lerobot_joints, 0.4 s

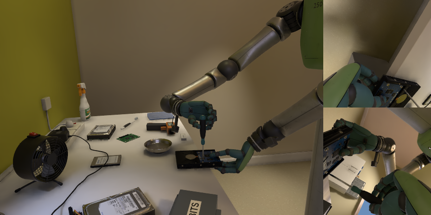R joints 49 14 -51 37 -49 93 -13, 576 -8 142, 29 95 -10, -96 29 2, 13, tips 14 31 126, 21 58 125, 4 59 124, -12 66 122, -27 70 109. L joints 63 15 -126 88 -9 -52 -80, 527 -25 4, 84 -54 -6, -5 -18 98, 11, tips 16 -30 126, 22 -57 124, 4 -54 121, -13 -52 121, -28 -62 109. Camera 878 607 373, -25 -94 -24, -96 27 -4
{"right_j1.pos": 49.0, "right_j2.pos": 14.0, "right_j3.pos": -50.9, "right_j4.pos": 37.1, "right_j5.pos": -49.0, "right_j6.pos": 93.0, "right_j7.pos": -13.4, "right_grip.pos": 13, "right_thumb_x.pos": 13.7, "right_thumb_y.pos": 30.8, "right_thumb_z.pos": 125.6, "right_index_x.pos": 21.4, "right_index_y.pos": 58.3, "right_index_z.pos": 124.5, "right_middle_x.pos": 3.6, "right_middle_y.pos": 58.7, "right_middle_z.pos": 124.1, "right_ring_x.pos": -12.3, "right_ring_y.pos": 65.7, "right_ring_z.pos": 121.5, "right_little_x.pos": -27.1, "right_little_y.pos": 69.6, "right_little_z.pos": 109.4, "left_j1.pos": 62.9, "left_j2.pos": 14.6, "left_j3.pos": -126.0, "left_j4.pos": 87.5, "left_j5.pos": -8.5, "left_j6.pos": -51.7, "left_j7.pos": -79.8, "left_grip.pos": 12, "left_thumb_x.pos": 16.3, "left_thumb_y.pos": -29.7, "left_thumb_z.pos": 126.2, "left_index_x.pos": 22.5, "left_index_y.pos": -57.2, "left_index_z.pos": 124.1, "left_middle_x.pos": 4.2, "left_middle_y.pos": -54.4, "left_middle_z.pos": 121.3, "left_ring_x.pos": -13.2, "left_ring_y.pos": -51.8, "left_ring_z.pos": 121.4, "left_little_x.pos": -27.7, "left_little_y.pos": -62.0, "left_little_z.pos": 109.0}

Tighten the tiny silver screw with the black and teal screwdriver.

{"right_j1.pos": 49.2, "right_j2.pos": 13.5, "right_j3.pos": -51.0, "right_j4.pos": 35.8, "right_j5.pos": -49.1, "right_j6.pos": 93.4, "right_j7.pos": -14.0, "right_grip.pos": 0, "right_thumb_x.pos": 16.7, "right_thumb_y.pos": 58.8, "right_thumb_z.pos": 115.5, "right_index_x.pos": 20.4, "right_index_y.pos": 45.7, "right_index_z.pos": 119.5, "right_middle_x.pos": 4.5, "right_middle_y.pos": 46.7, "right_middle_z.pos": 118.0, "right_ring_x.pos": -12.3, "right_ring_y.pos": 65.3, "right_ring_z.pos": 122.3, "right_little_x.pos": -27.0, "right_little_y.pos": 69.7, "right_little_z.pos": 109.4, "left_j1.pos": 62.8, "left_j2.pos": 14.6, "left_j3.pos": -126.0, "left_j4.pos": 87.3, "left_j5.pos": -8.4, "left_j6.pos": -51.6, "left_j7.pos": -79.8, "left_grip.pos": 0, "left_thumb_x.pos": 17.3, "left_thumb_y.pos": -53.8, "left_thumb_z.pos": 118.3, "left_index_x.pos": 21.4, "left_index_y.pos": -49.0, "left_index_z.pos": 120.9, "left_middle_x.pos": 4.5, "left_middle_y.pos": -48.4, "left_middle_z.pos": 118.2, "left_ring_x.pos": -12.2, "left_ring_y.pos": -54.8, "left_ring_z.pos": 120.3, "left_little_x.pos": -27.3, "left_little_y.pos": -62.6, "left_little_z.pos": 108.9}
